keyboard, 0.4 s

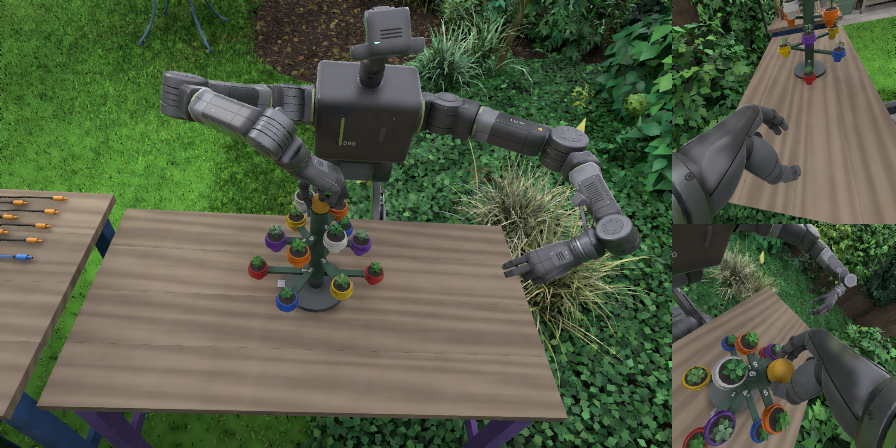R 14 665 663, -2 100 0, 99 2 17, 34, tips 15 22 124, 24 70 125, 6 71 126, -10 41 63, -21 40 56. L 515 817 626, -17 91 37, 90 0 43, 60, tips 15 -9 124, 24 -84 125, 6 -84 125, -10 -40 66, -21 -39 59. Base. Camera 998, 5 74 67, 100 -7 0

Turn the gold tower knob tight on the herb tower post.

R> k1 e44 x15 ring 0 0 -3 little -1 0 -2 L> x1
